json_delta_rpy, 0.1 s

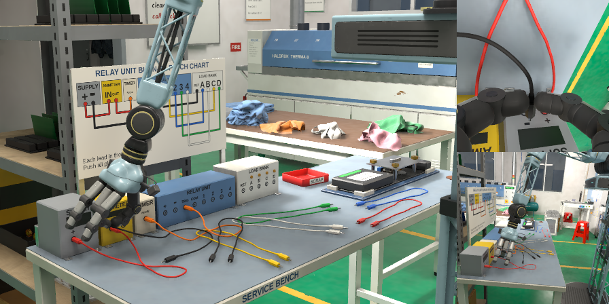R 672 470 88, 21 30 -93, -29 93 23, 4, tips 0 -16 158, 30 95 176, 0 11 161, -30 94 176. Base. Camera -629 1091 571, 78 -59 -21, -61 -79 -1

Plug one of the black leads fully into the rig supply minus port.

{"arm": {"position": {"x": 2.9, "y": 2.0, "z": -10.2}, "rotation": {"roll": 0.3, "pitch": 0.1, "yaw": -1.5}, "grip": 0.00}}
